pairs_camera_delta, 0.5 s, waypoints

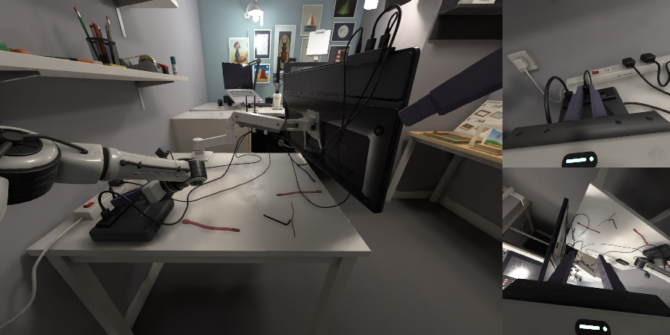R 251 -82 235, -12 27 96, -93 30 -20, 56. L -401 99 513, -93 33 14, 2 -35 94, 17. Base. Head 7 26. Camera 400, 0 -90 -44

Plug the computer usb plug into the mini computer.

R: position x=+0 y=+0 z=+0 | L: position x=+1 y=+4 z=+2 rotation rx=+3.2 ry=-1.6 rz=+2.5 grip=-17
